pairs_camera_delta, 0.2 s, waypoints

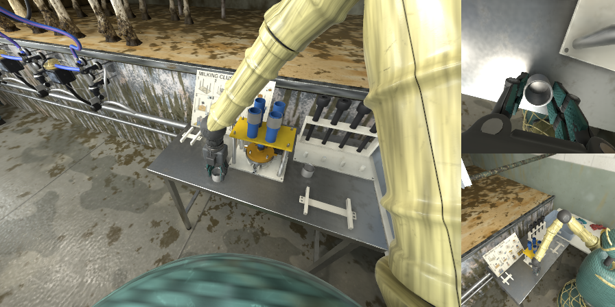R -56 77 740, 0 70 71, 94 25 -25, 47. Camera 623, 0 -70 -71

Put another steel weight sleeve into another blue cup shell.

position x=+0 y=+0 z=+0 grip=-8
